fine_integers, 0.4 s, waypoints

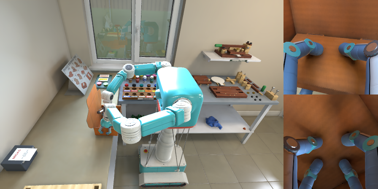R 510 11 15, 1 0 -100, 0 -100 0, 38, tips 0 -24 123, 28 0 123, 0 27 123, -26 0 123. L 518 170 39, 22 -1 -97, -71 -68 -16, 32, tips 0 23 120, 23 0 120, 0 -22 121, -22 0 120. Base. Camera 331 896 877, -7 -81 -58, -100 4 5
51005,1056,1497,31407,-62,197,3770,0,-2421,12299,2836,0,12313,0,2689,12288,-2595,0,12257,51768,17042,3873,-27896,12109,-3189,3188,0,2348,12049,2253,0,12043,0,-2180,12080,-2192,0,12015,0,0,0

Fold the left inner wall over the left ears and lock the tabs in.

50785,867,326,31282,-23,44,6045,0,-3679,12574,3427,0,12518,0,3625,12546,-3635,0,12580,52995,17437,3647,-26966,11675,-5555,1483,0,1144,11614,544,0,11325,0,-277,11163,-296,0,11192,1,2,-2
